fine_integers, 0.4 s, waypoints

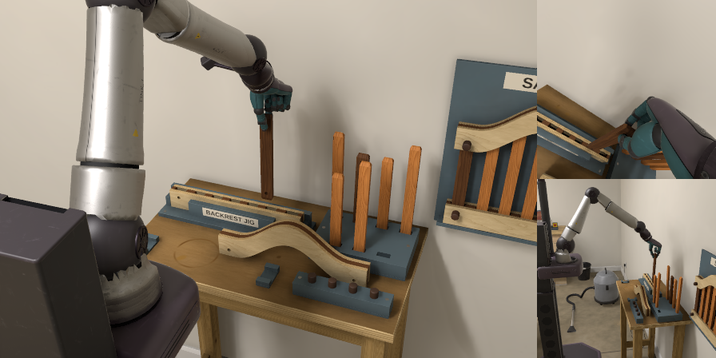R 649 -29 1094, 1 0 -100, 100 -6 1, 0, tips 15 36 124, 16 58 125, 7 45 63, -10 43 56, -22 42 51. Base. Camera -539 -475 1761, 79 29 -54, 34 -94 -2
64936,-2892,109377,22797,21522,143,9,1498,3642,12358,1580,5820,12522,670,4482,6277,-1044,4338,5557,-2201,4173,5100,0,0,0

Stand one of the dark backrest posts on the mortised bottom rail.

65609,15671,108799,22863,21404,219,0,1698,4973,11955,1790,4565,12089,664,4428,6294,-1020,4289,5567,-2129,4082,5173,-3,-5,0
